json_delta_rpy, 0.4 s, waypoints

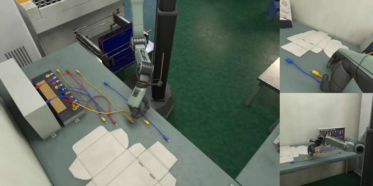R 28 643 808, -24 22 -95, 68 73 0, 13, tips 22 34 129, 23 79 130, 8 52 89, -13 48 80. Base. Camera 28 1259 1761, 1 -63 -78, -100 -2 0

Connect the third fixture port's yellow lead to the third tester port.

{"arm": {"position": {"x": -1.4, "y": 0.5, "z": -6.5}, "rotation": {"roll": 0.1, "pitch": 0.3, "yaw": -0.1}, "thumb": {"thumb_x": 0.1, "thumb_y": -0.4, "thumb_z": -0.1}, "index": {"index_x": 0.4, "index_y": 0.3, "index_z": 0.1}, "middle": {"middle_x": 0.0, "middle_y": 0.6, "middle_z": -0.4}, "ring": {"ring_x": 0.0, "ring_y": 0.0, "ring_z": 0.1}}}
